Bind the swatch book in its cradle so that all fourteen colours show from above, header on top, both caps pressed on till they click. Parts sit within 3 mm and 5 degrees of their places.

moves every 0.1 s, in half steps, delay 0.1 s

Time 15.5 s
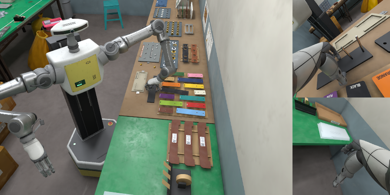C544 R374740386500600500562500422104t509490633i525612635m507613635r489613631e273688435 L508787572500600500599500488031t514483626i517418625m507453577r489456568e517677622

Lt500495499r500500499
L499498502t500496499i500504499
Lt500497499
L497496501t500497499
hold
Lt500495499i501505498m500500499
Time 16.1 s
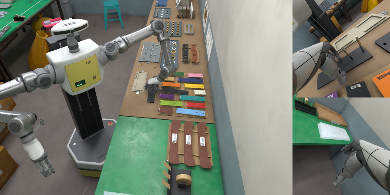C544 R374740386500600500562500422104t509490633i525612635m507613635r489613631e273688435 L507786572500600500599500488029t514481625i517419624m507453576r489456567e517676622

L500498500t500494499r500499499
Lt501492497i501508497m500500499
Lt501491497m500500499
Lt501490497i501510497m500499498r500500499
L499496502t501489497
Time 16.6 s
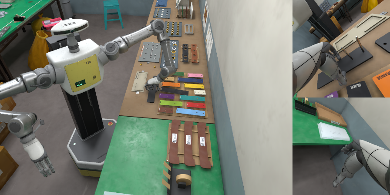C544 R374740386500600500562500422104t509490633i525612635m507613635r489613631e273688435 L508786572500600500599500488030t514482624i517419624m507453575r489455566e517676622

L499494502t501488498i501511497r500500498
L499488502t501487497i502512496m500500499
L496480502t501486497i502513496
L492462509t501486497i502514496m500500498
L485446521t501485497r500499499
